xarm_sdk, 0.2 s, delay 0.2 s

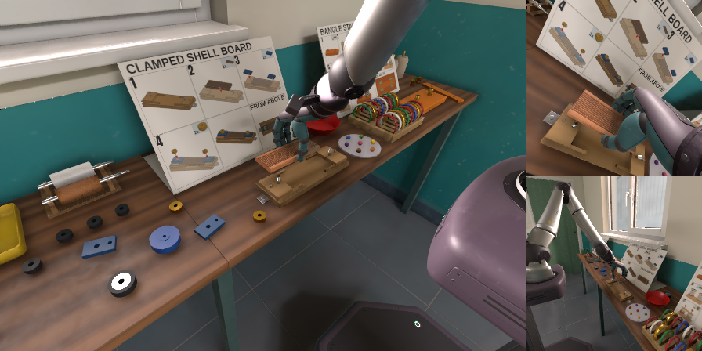R 495 60 86, 0 0 -100, 100 -3 0, 54, tips 15 11 124, 21 80 126, 4 80 126, -13 80 122, -28 76 109. Base. Camera 125 453 446, 59 -50 -64, -63 -77 2
arm.set_servo_cartesian([495.1, 59.7, 85.6, 179.9, 0.1, 88.5])
arm.set_gripper_position(474)
arm.move_thumb(14.8, 11.4, 124.5)
arm.move_index(21.0, 79.9, 125.8)
arm.move_middle(3.7, 79.9, 125.8)
arm.move_ring(-12.7, 79.8, 121.5)
arm.move_little(-27.7, 76.0, 109.3)
base.move(0.0, 0.0, 0.0)

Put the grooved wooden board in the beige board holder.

arm.set_servo_cartesian([468.1, 13.5, 52.1, 180.0, 0.0, 90.2])
arm.set_gripper_position(340)
arm.move_thumb(14.8, 26.5, 122.5)
arm.move_index(21.0, 73.0, 124.4)
arm.move_middle(4.7, 74.9, 124.8)
arm.move_ring(-12.6, 77.0, 121.4)
arm.move_little(-27.6, 76.4, 109.4)
base.move(0.2, 0.1, 0.0)
